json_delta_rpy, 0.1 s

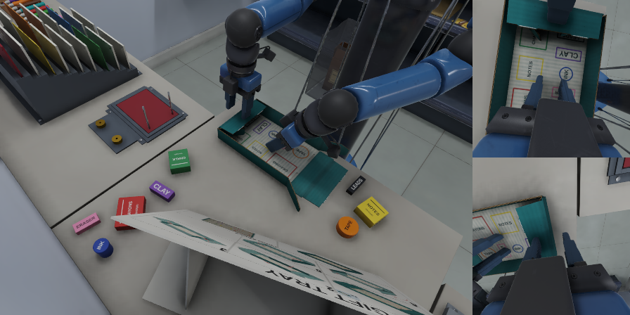R 356 -196 859, 0 0 -100, -6 -100 0, 46. L 356 -64 819, -4 -50 -86, -100 9 -1, 34. Base. Camera 818 134 1384, -50 -35 -79, -62 79 4

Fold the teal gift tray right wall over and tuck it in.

{"right": {"position": {"x": 0.1, "y": -0.9, "z": -1.9}, "grip": 0.49}, "left": {"grip": 0.37}}
